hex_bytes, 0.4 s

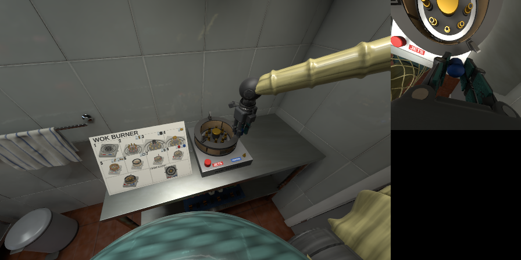R 227 456 475, 7 100 6, 89 -9 44, 32. Base. Camera 679, 0 69 72, 100 0 0

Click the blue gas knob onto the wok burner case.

5938FBB0180D7D0A08FFB802800803
